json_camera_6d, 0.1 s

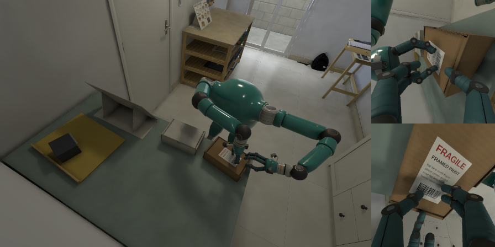R 282 192 991, 6 64 76, 11 -76 64, 34, tips 0 -28 146, 12 24 147, -12 23 146. L 341 206 955, -83 -11 55, 28 77 58, 47, tips 0 32 145, 12 -32 146, -12 -33 146. Base. Camera 1794, 7 -65 -75
{"right": {"position": [0.282, 0.192, 0.991], "rotation": [-0.992, -0.046, 0.121, 0.113, -0.764, 0.635], "gripper": 0.034, "thumb": [0.000, -0.028, 0.146], "index": [0.012, 0.024, 0.147], "middle": [-0.012, 0.023, 0.146]}, "left": {"position": [0.341, 0.206, 0.955], "rotation": [0.485, -0.633, 0.603, 0.281, 0.766, 0.579], "gripper": 0.047, "thumb": [0.000, 0.032, 0.145], "index": [0.012, -0.032, 0.146], "middle": [-0.012, -0.033, 0.146]}, "base": [0.000, 0.000, 0.000]}

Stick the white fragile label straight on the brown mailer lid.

{"right": {"position": [0.261, 0.181, 1.003], "rotation": [-0.997, -0.021, 0.068, 0.059, -0.775, 0.629], "gripper": 0.033, "thumb": [0.000, -0.026, 0.146], "index": [0.012, 0.023, 0.146], "middle": [-0.012, 0.024, 0.147]}, "left": {"position": [0.341, 0.210, 0.959], "rotation": [0.487, -0.636, 0.599, 0.285, 0.764, 0.579], "gripper": 0.062, "thumb": [0.000, 0.047, 0.146], "index": [0.012, -0.033, 0.146], "middle": [-0.012, -0.033, 0.146]}, "base": [0.000, 0.000, 0.000]}
